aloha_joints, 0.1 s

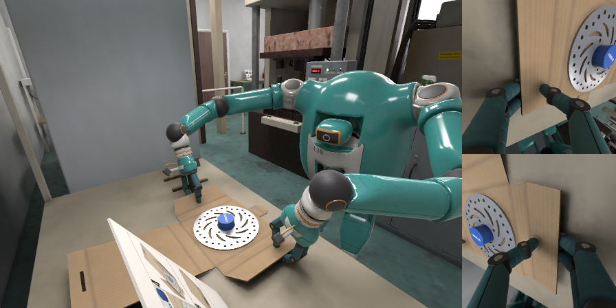R joints 72 64 -61 74 -73 70 -62, 564 -259 22, 6 44 -90, -12 -89 -44, 8, tips 0 -9 145, 12 17 146, -12 15 147. L joints 70 36 -42 73 -96 85 -57, 550 70 22, -6 -45 -89, -13 -88 45, 5, tips 0 9 145, 12 -13 147, -12 -13 147. Torso joints 467. Base. Camera 932 314 447, -63 -68 -37, -72 69 -3
[1.224, 0.629, -0.727, 1.276, -1.679, 1.491, -0.993, 0.04, 0.000, 0.009, 0.145, 0.012, -0.013, 0.147, -0.012, -0.013, 0.147, 1.261, 1.109, -1.058, 1.298, -1.270, 1.224, -1.086, 0.06, 0.000, -0.009, 0.145, 0.012, 0.017, 0.146, -0.012, 0.015, 0.147, 0.467, 0.000, 0.000, 0.000]

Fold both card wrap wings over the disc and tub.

[1.259, 0.603, -0.760, 1.289, -1.712, 1.502, -0.934, 0.00, 0.000, -0.009, 0.134, 0.012, 0.007, 0.138, -0.012, 0.006, 0.138, 1.304, 1.081, -1.086, 1.311, -1.316, 1.239, -1.018, 0.00, 0.000, 0.006, 0.136, 0.012, 0.002, 0.140, -0.012, -0.003, 0.139, 0.466, 0.000, 0.000, 0.000]
